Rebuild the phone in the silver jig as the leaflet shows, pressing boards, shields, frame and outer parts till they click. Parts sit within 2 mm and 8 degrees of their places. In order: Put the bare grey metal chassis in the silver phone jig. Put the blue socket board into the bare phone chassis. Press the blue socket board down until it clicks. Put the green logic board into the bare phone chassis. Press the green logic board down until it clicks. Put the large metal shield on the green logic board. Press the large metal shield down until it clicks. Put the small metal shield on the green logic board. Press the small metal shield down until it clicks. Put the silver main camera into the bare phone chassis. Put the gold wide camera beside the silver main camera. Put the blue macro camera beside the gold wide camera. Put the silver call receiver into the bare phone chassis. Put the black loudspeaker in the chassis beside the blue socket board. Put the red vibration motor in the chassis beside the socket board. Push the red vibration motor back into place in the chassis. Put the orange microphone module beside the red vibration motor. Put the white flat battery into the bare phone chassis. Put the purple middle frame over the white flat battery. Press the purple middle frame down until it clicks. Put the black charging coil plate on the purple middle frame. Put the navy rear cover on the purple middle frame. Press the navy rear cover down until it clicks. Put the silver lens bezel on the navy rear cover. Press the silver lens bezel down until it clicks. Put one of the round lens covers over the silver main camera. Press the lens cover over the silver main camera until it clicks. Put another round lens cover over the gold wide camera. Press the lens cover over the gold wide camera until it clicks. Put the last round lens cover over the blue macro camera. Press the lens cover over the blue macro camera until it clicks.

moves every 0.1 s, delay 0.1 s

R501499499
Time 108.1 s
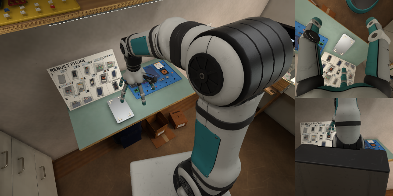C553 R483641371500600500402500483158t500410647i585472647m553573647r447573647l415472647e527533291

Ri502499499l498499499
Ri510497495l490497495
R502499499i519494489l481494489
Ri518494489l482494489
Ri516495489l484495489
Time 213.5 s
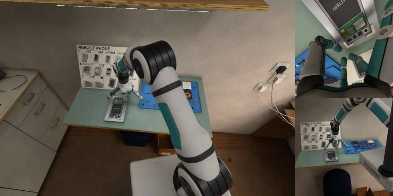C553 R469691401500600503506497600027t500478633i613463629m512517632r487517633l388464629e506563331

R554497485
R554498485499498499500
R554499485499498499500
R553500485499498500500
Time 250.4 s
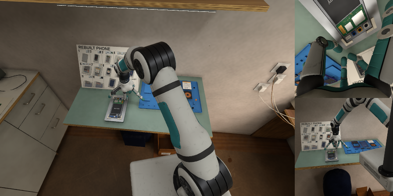C553 R470692405501600505510495599023t500481633i613464629m511515633r489516633l389464631e506565332

R554495494
R554496495
R554496495501500500500
R554497494
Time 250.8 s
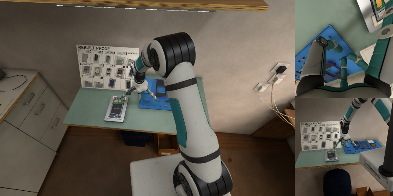C553 R492691403500600506509494599023t500481633i613464629m511515633r489516633l389464631e517557330

R554498494
R554499494501500499500
R554500494
R552500494
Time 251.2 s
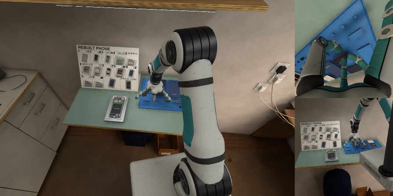C553 R515691401500600507509493599023t500481633i613464629m511515633r489516633l389464631e528553329

R548501495
R537501496
R525501497501499499500
R514500498
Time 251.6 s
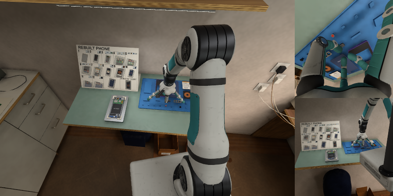C553 R531692400500600508508492599023t500481633i613464629m511515633r489516633l389464631e535552328

R507499498
hold
hold
hold
hold
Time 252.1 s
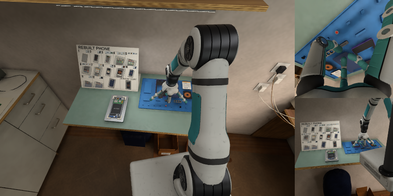C553 R532691399501600508508492599023t500481633i613464629m511515633r489516633l389464631e536551328

hold
R500500499
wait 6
R501504499t500501499r500499499l499500499
R501509499t500503498i498500502m498498498r502497498
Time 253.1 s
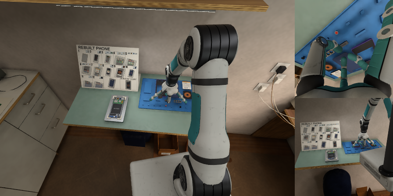C553 R532692399501600508508492599023t500481633i613464629m511515633r489516633l389464631e535552329

R501512499t500501500i500499500m499499500r501498500
R501512500t500501499i499500501m499498499r501499499
R501512499t500504498i496501504m498497498r502497498l501500500
R502510499t500501500i500501500m500499500r500499500l497499497
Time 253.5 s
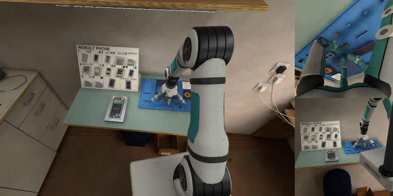C553 R532697399501600508508492599019t500482632i612463629m510514632r490514632l390464632e535555332

R501508499t500502499i498501502m499499499r501498499l498499498
R501507499t500498502i502500498m501502502r499501502l494498494
R500504499l496499496
hold
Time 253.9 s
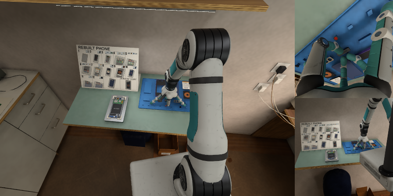C553 R533701399501600508508492599016t500484631i609465633m509513632r490513632l390464632e535557334

Rl496499496
Ri504498496
Rt500501500i503499497m499498500r501499500l497499497
Rt500505500m497496500r503496500
Rm497496500
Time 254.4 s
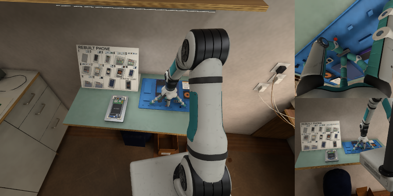C553 R532701399501600508508492599015t500484632i611464631m509513633r491513633l390464632e535557334

Rt500505500m497496500r503496500
Rt500501500i502499498
Rt500501499i501499499m499498498r501498498l498499498
Ri500499500l500500499
Ri499500501
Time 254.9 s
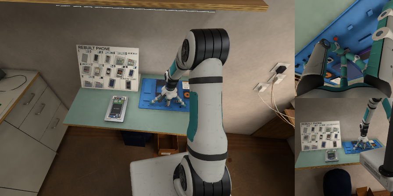C553 R532701399501600508508492599010t500487633i611464631m507511634r492511634l390464632e535557334

Rl501500500
hold
Ri499501501
hold
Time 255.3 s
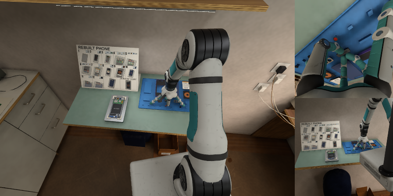C553 R532701399501600508508492599011t500486633i610464632m507511633r492511633l395466636e535557334

R501495500
R501491499
R501492499i499500501m500499499r500499499
hold
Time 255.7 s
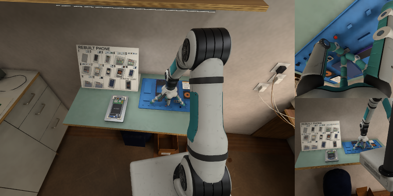C553 R532699399501600508508492599010t500486633i609465633m507511633r492511633l396466637e535555332

hold
hold
R495493497
R486487494
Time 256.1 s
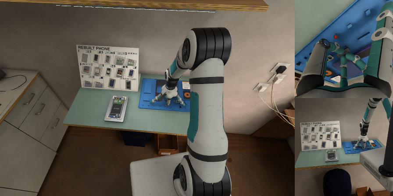C553 R532698399501600508508492599010t500486633i608465634m507511633r492511633l396466637e535555331

R472485490499501500500
R460487487
R454490485499500501500
R452493484499500501500
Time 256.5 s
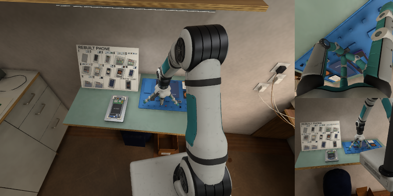C553 R516693394501600507509493599010t500486633i608465634m507511633r492511633l396466637e528551327

R452495483498500500500
R452495484
R452496484499500501500
R452497484498500501500
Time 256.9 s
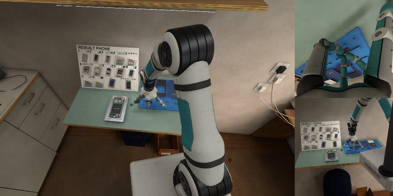C553 R495691388501600505509495599010t500486633i608465634m507511633r492511633l396466637e518550323

R452499483498500501500t500502498m501499500
R452500484
R452501484499500501500
R452502484498500501500
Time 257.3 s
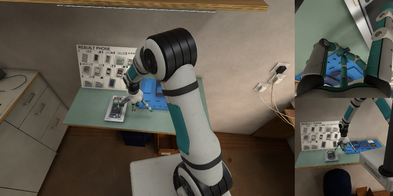C553 R474691381501600503509497600011t500487632i608465634m508511633r492511633l396466637e508552321

R452502484
R453503484499500501500
R455505484499500501500
R459507486
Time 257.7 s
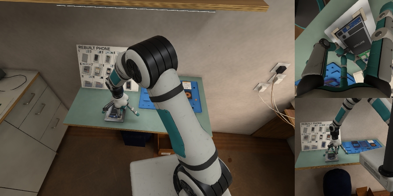C553 R453693374501600501509499600011t500487632i608465634m508511633r492511633l396466637e498557319

R470508490499500501500
R482508493
R492505496
R497502498
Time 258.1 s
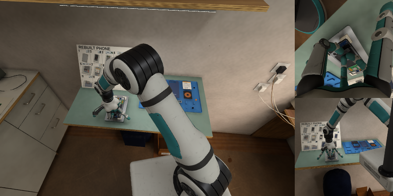C553 R444697371501600500509500600011t500487632i608465634m508511633r492511633l396466637e493561319

hold
hold
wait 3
R502498499
hold
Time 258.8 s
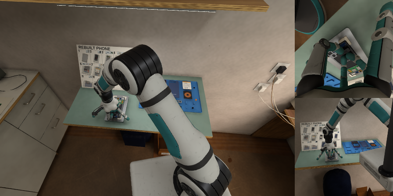C553 R443697371500600500509500600011t500487632i608465634m508511633r492511633l396466637e493561319

hold
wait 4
R501502499500501500500
R501505499
R501505499
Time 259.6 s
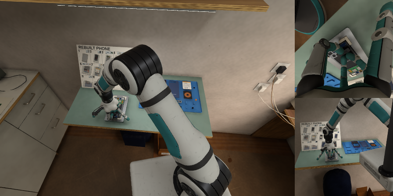C553 R443698371500600500510500599011t500487632i608465634m508511633r492511633l396466637e492562320

R501504499
hold
Rm499498499
hold
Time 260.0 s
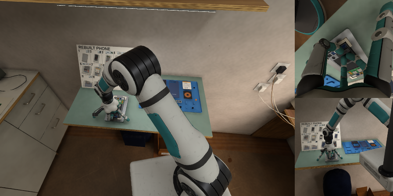C553 R443699371500600500510500599011t500487632i608465634m508511633r492511633l396466637e492562320

hold
Rt500501499m500499499r500499500l498499498
Rt500501500m500500499r501500500l499500500
Rt500499500m500501500r500501500
Rm501501500r499501500
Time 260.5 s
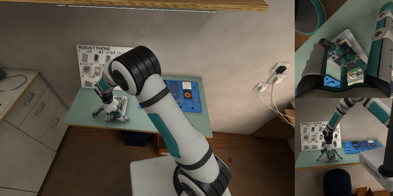C553 R443699371500600500510500599011t500487632i608465634m508511633r493511633l396466637e492562320

Rt500498500m501501500r498501500l499500500
Rt500495500i502499498m503504500r497504500l496499497
Rt500494500i503499497m504505500r496505500l494498495
Ri504499496
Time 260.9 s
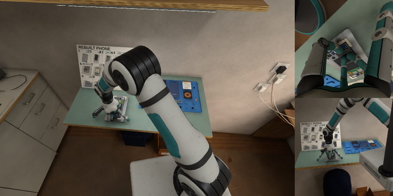C553 R443699371500600500510500599020t500482632i609465633m511514633r490514633l393465634e492562320

Rm502503500l496498496
Rl497499497
Ri503499498
Rl497499497
Ri504499496
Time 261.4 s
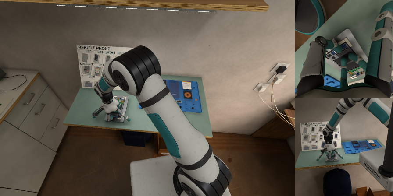C553 R443699371500600500510500599025t500480632i610464632m513517633r488517633l390464632e492562320

hold
Rl497499497
hold
hold
hold
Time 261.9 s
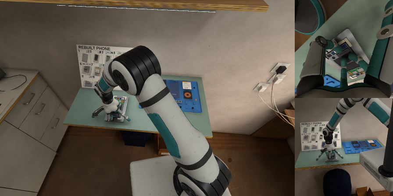C553 R443699371500600500510500599025t500480632i613464629m513517633r488517633l389464631e492562320

hold
R502495499
R502492500
R502493505501500500500
R502497509502500500500
R502501510503500500500
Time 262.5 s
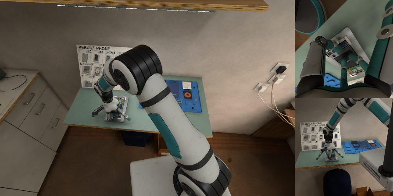C553 R444697373500600501510499599025t500480632i613464629m513517633r488517633l389464631e493562320

R502503508503500500500
R503503505
R503502502
R502501500
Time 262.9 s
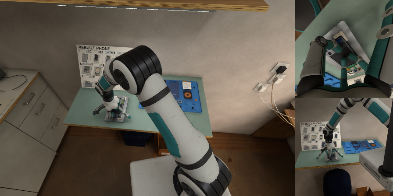C553 R444699376500600504510496599025t500480632i613464629m513517633r488517633l389464631e493563321

Rt500499501
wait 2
R501497499
R501494499
R501493499
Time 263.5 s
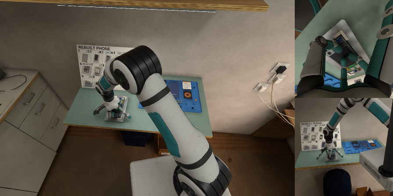C553 R444698376500600504510496599026t500479633i613464629m513517633r488517633l389464631e493562321

R503492499
R509490500
R518489502
R532489504
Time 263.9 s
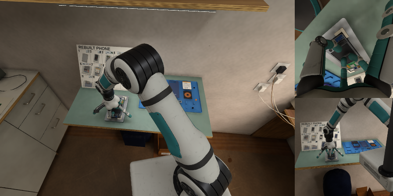C553 R447695376500600504510496599026t500479633i613464629m513517633r488517633l389464631e496559320

R545491506499500500500
R551493507
R552494507
R552496506
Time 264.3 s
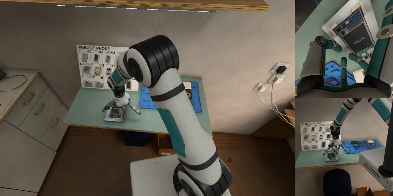C553 R465692379500600503510497599026t500479633i613464629m513517633r488517633l389464631e506553320

R553497506499500500500
R553497507
R553498507499499499500
R553498507
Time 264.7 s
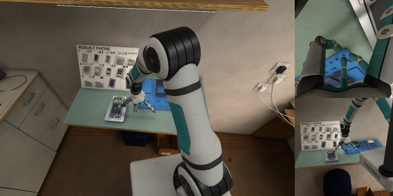C553 R487691382499600502510498600026t500479633i613464629m513517633r488517633l389464631e517550322

R553499507
R552500507499500500500
R551500506
R550500506
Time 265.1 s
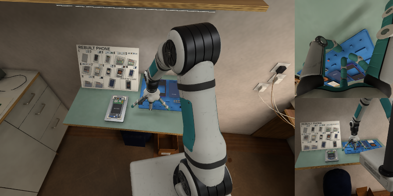C553 R509691385499600501509499600026t500479633i613464629m513517633r488517633l389464631e527549323

R547500506500500499500
R536501504
R524501502
R513500501
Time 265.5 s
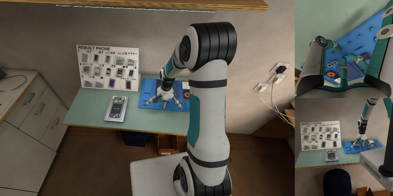C553 R526692388500600500509500600026t500479633i613464629m513517633r488517633l389464631e533549325

R506500500
R503500500
hold
hold
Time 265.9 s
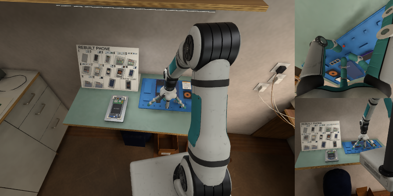C553 R529692388500600501509499600026t500479633i613464629m513517633r488517633l389464631e534549325

R500499499
hold
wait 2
R500499499
hold
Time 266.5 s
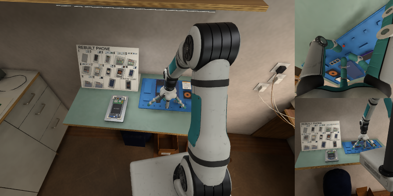C553 R529692388500600501509499600026t500479633i613464629m513517633r488517633l389464631e534549325

hold
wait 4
R501503499t500504500m498497500r502497500
R501506499t500505500m497496500r503496500
R501508499t500505500m497496500r503496500
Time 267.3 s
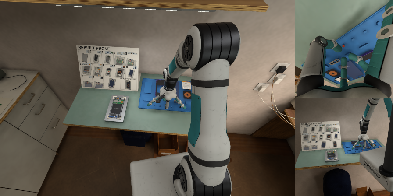C553 R529693388500600500509499600023t500481633i613464629m512516633r489516633l389464631e534550326

R501508499t500502499i499500501m499499499r501498499l498500498
R501508499t500506495i496501504m496495496r504495496l501500500
R501507499t500501500i500500501m499500500r501500500l498499498
R501508499t500504498i498501502m498497498r502497498l499499499
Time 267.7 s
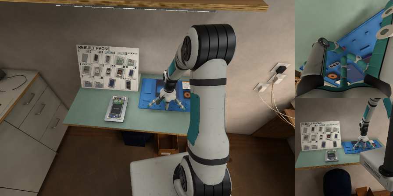C553 R529697388500600500509499600012t500487630i612464630m509512631r492511631l391465633e534552328

R501509499t500505497i497501503m497495497r503495497l501500500
R501509500t500499501i501499498m501500501r500500501l497499497
R501507500t500497503i504499496m501501502r499502502
R501504499i504499496m501503503
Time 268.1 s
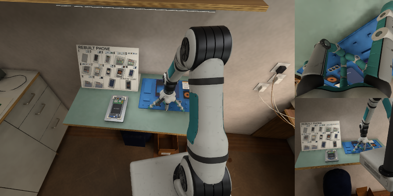C553 R529701388500600501509499600008t500488630i610464632m508510630r493509631l390464631e534554331

hold
hold
Rt500501500m499499500r501499500
Rt500505500m497496500r503496500
hold
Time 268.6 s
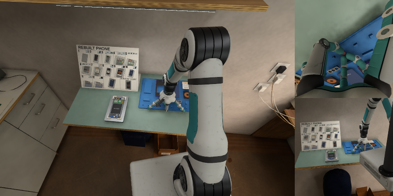C553 R529701388500600501509499600009t500487632i613464629m508511633r493510632l387463629e534554331

Rt500505500m497496500r503496500
Rt500499500m496496500r501500500
Rt500501499m499499499r501499499
Rt500502499i497501503m499499498l502501502
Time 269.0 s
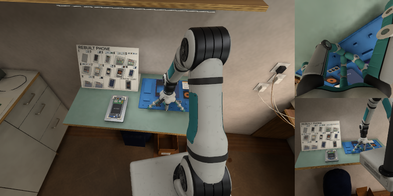C553 R529701388500600501509499600005t500489633i613464629m506507634r493508633l387463629e534554331

Rt500503499i496501504l504502504
Rt500502499i495501504l505502504
Ri496501503
Rl503501502
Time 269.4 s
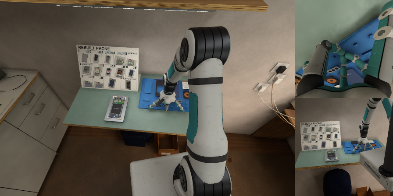C553 R529701388500600501509499600005t500490633i607465634m507508633r493509633l393465634e534554331

Ri498501502l502501502
R501498499
R501495499
R501493499m498499499
R501493499
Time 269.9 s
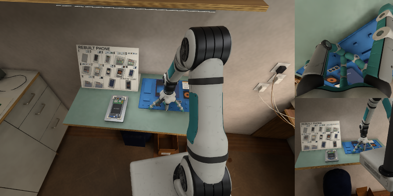C553 R529700388500600501509499600005t500490633i606466635m507508633r493509633l394466635e534553330

hold
hold
hold
R495493498
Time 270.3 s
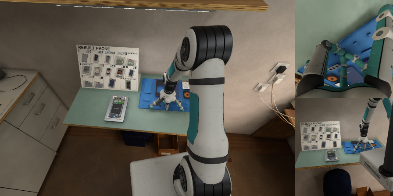C553 R529699388500600500509499600005t500490633i606466635m507508633r493509633l394466635e534553329

R487488496
R473485493
R462487489
R455489488
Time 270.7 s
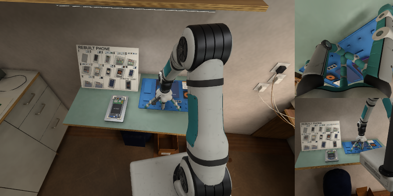C553 R518694386501600501509499600005t500490633i606466635m507508633r493509633l394466635e529549325

R453493487
R452494488
R453495488
R453497488499500501500
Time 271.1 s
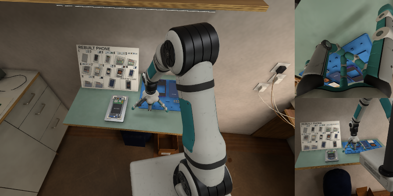C553 R497691381501600501509499600005t500490633i606466635m507508633r493509633l394466635e520548321

R453499487
R452500487
R453501487
R454503488
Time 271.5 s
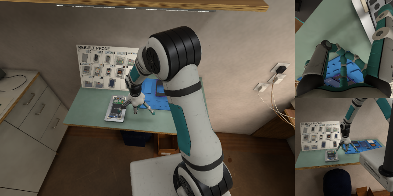C553 R477692376501600500509500600005t500490633i606466635m507508633r493509633l394466635e510551319

R454504488
R456505489
R460507489
R471508492
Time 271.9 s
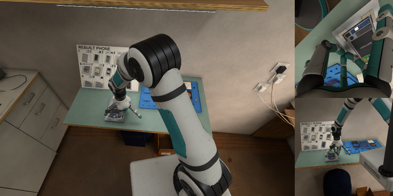C553 R458694371501600500509500600005t500490633i606466635m507508633r493509633l394466635e500555318

R483507495
R493505497
R497502498
hold
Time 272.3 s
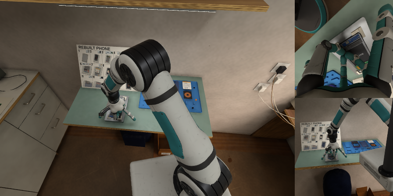C553 R452697370500600500509500600005t500490633i606466635m507508633r493509633l394466635e497558319

hold
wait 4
R502499499
hold
hold
